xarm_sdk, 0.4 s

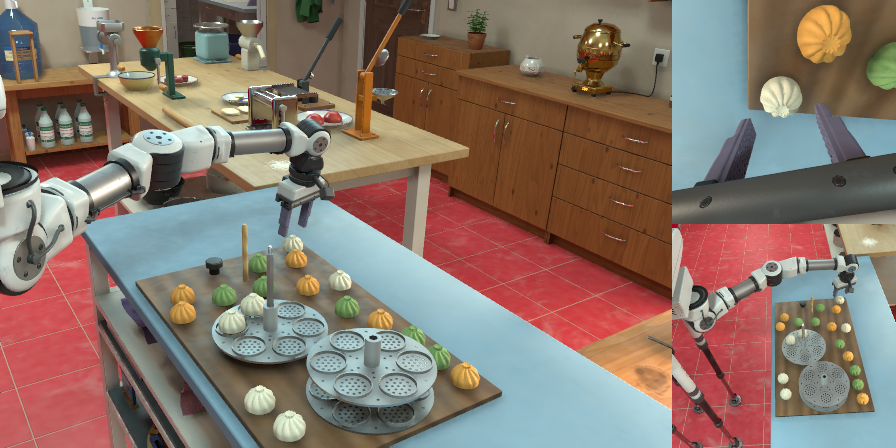R 902 240 74, -6 20 -98, -97 -26 1, 60. Base. Camera 68 -922 706, 58 71 -40, 78 -62 4
arm.set_servo_cartesian([902.2, 240.3, 73.5, 179.7, 12.1, -75.3])
arm.set_gripper_position(463)
base.move(0.0, 0.0, 0.0)

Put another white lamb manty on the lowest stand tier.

arm.set_servo_cartesian([903.2, 242.0, 31.6, 179.7, 12.1, -75.3])
arm.set_gripper_position(339)
base.move(-0.1, 0.2, 0.0)
